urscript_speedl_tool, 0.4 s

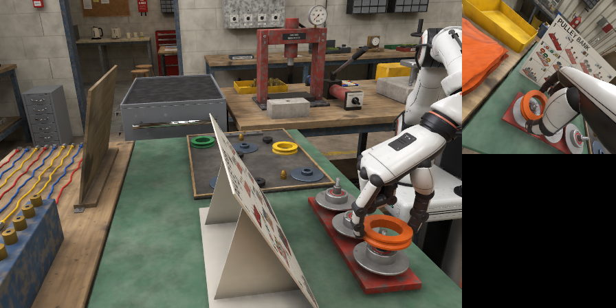R 286 392 585, 0 100 1, -99 0 -11, 56, tips 22 14 177, 21 119 178, 9 64 89, -15 61 79, -31 60 72. Base. Camera 501, -1 37 93, 100 3 0

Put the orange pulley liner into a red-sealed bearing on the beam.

speedl(in_tool([0.000, 0.000, 0.010, 0.00, 0.00, 0.00]), a=5)
rq_move(178)
set_thumb([-0.003, 0.000, 0.000])
set_index([0.000, 0.000, 0.000])
set_middle([0.000, 0.000, 0.000])
set_ring([0.000, 0.000, 0.000])
set_little([0.000, 0.000, 0.000])
set_base([0.000, 0.000, 0.000])
